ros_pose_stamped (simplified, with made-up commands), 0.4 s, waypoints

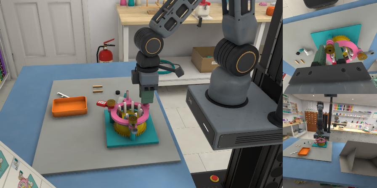R 381 66 113, 0 0 -100, 0 100 0, 27. Base. Camera 529 799 573, -15 -84 -52, -99 16 3
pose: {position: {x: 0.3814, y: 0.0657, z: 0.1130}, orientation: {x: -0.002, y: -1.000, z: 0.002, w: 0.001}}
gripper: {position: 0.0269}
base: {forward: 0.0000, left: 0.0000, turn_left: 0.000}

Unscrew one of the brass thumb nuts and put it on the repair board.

pose: {position: {x: 0.3816, y: 0.0648, z: 0.1233}, orientation: {x: -0.005, y: -1.000, z: 0.002, w: 0.001}}
gripper: {position: 0.0003}
